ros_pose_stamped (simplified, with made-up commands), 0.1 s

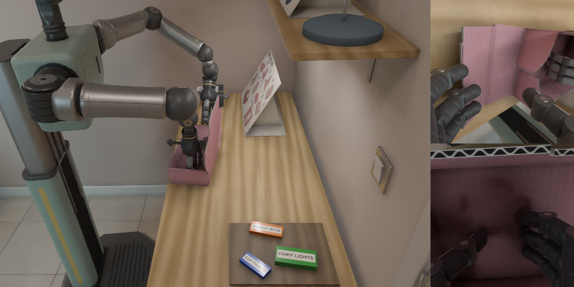R 429 19 19, 1 0 -100, 21 98 0, 36, tips 0 -26 143, 23 27 145, 0 28 145, -23 29 146. L 502 273 86, -15 -62 -77, -14 -76 63, 47, tips 0 32 145, 23 -46 148, 0 -32 147, -23 -31 147. Base. Camera 470 -1100 903, 4 82 -57, 100 -7 -4
right_pose: {position: {x: 0.4294, y: 0.0193, z: 0.0193}, orientation: {x: 0.108, y: 0.994, z: 0.001, w: 0.005}}
right_gripper: {position: 0.0363}
right_thumb: {thumb_x: 0.0000, thumb_y: -0.0260, thumb_z: 0.1434}
right_index: {index_x: 0.0230, index_y: 0.0274, index_z: 0.1452}
right_middle: {middle_x: 0.0000, middle_y: 0.0281, middle_z: 0.1454}
right_ring: {ring_x: -0.0230, ring_y: 0.0289, ring_z: 0.1456}
left_pose: {position: {x: 0.5018, y: 0.2726, z: 0.0861}, orientation: {x: 0.938, y: -0.090, z: -0.047, w: 0.333}}
left_gripper: {position: 0.0466}
left_thumb: {thumb_x: 0.0000, thumb_y: 0.0323, thumb_z: 0.1449}
left_index: {index_x: 0.0230, index_y: -0.0458, index_z: 0.1479}
left_middle: {middle_x: 0.0000, middle_y: -0.0320, middle_z: 0.1470}
left_ring: {ring_x: -0.0230, ring_y: -0.0314, ring_z: 0.1466}
base: {forward: 0.0000, left: 0.0000, turn_left: 0.000}

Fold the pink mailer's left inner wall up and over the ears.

right_pose: {position: {x: 0.4288, y: 0.0142, z: 0.0087}, orientation: {x: 0.109, y: 0.994, z: -0.009, w: 0.004}}
right_gripper: {position: 0.0438}
right_thumb: {thumb_x: 0.0000, thumb_y: -0.0305, thumb_z: 0.1447}
right_index: {index_x: 0.0230, index_y: 0.0303, index_z: 0.1469}
right_middle: {middle_x: 0.0000, middle_y: 0.0303, middle_z: 0.1463}
right_ring: {ring_x: -0.0230, ring_y: 0.0301, ring_z: 0.1464}
left_pose: {position: {x: 0.4992, y: 0.2632, z: 0.0914}, orientation: {x: 0.935, y: -0.095, z: -0.051, w: 0.339}}
left_gripper: {position: 0.0462}
left_thumb: {thumb_x: 0.0000, thumb_y: 0.0325, thumb_z: 0.1447}
left_index: {index_x: 0.0230, index_y: -0.0268, index_z: 0.1459}
left_middle: {middle_x: 0.0000, middle_y: -0.0315, middle_z: 0.1469}
left_ring: {ring_x: -0.0230, ring_y: -0.0309, ring_z: 0.1465}
base: {forward: -0.0001, left: 0.0000, turn_left: 0.000}
